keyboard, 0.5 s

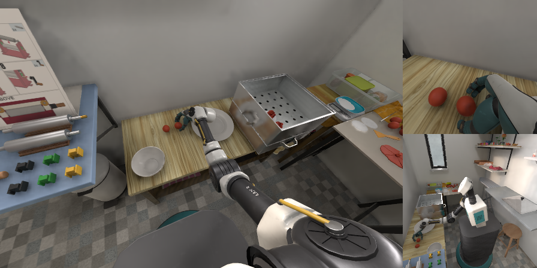R -77 646 512, -50 84 -20, -37 1 93, 57, tips 15 11 124, 24 83 125, 6 83 126, -9 40 66, -22 39 60. Base. Head -22 42. Camera 1229, 7 82 57, 100 -9 0

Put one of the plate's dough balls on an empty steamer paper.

> a2 f3 s1 x6 thumb 1 4 0 index 0 -3 0 middle 0 -3 0 ring -1 0 0
